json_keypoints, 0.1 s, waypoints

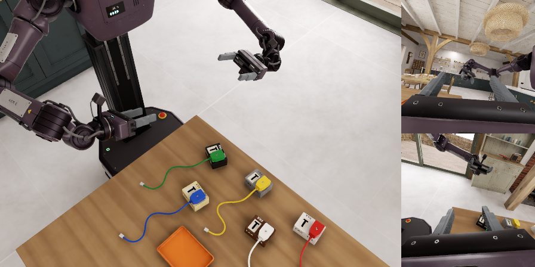R 481 -175 1047, -1 94 -35, 94 13 32, 58. L 515 142 1066, -1 -91 42, -99 6 11, 93. Camera 1100 -455 1816, -47 37 -80, 64 77 -2
{"right": {"points": [482.8, -287.2, 1088.1, 444.9, -179.7, 1034.1, 517.7, -169.5, 1059.0]}, "left": {"points": [516.3, 250.9, 1015.5, 458.8, 145.6, 1072.0, 570.9, 138.5, 1059.8]}}

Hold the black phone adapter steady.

{"right": {"points": [490.3, -269.9, 1095.4, 447.1, -165.8, 1038.6, 522.2, -154.8, 1054.8]}, "left": {"points": [528.6, 244.6, 1015.3, 465.6, 140.6, 1068.5, 577.4, 128.5, 1057.0]}}
